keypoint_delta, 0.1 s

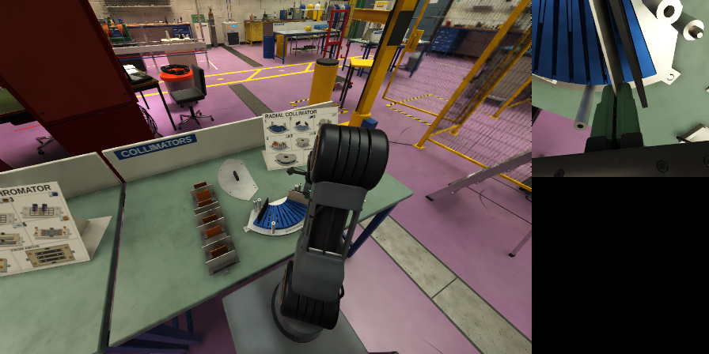R 184 585 473, 0 100 0, 39 0 92, 1. Base. Camera 675, 0 71 71, 100 0 0

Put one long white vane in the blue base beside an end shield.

R500505500502500504498500496 B500500500
